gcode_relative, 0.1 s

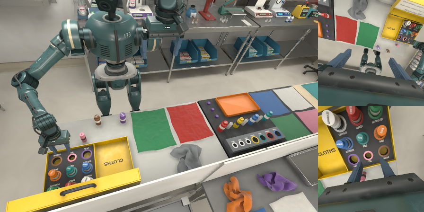R 529 -345 147, 13 -1 -99, -6 -100 0, 49. L 480 115 620, 0 0 -100, 0 -100 0, 110. Base. Camera 962 -88 961, -57 28 -77, 30 95 13

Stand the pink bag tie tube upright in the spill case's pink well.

T1 G91 G1 X-15.6 Y12.0 Z0.6 A0.2 B0.3 C0.2 S49.3
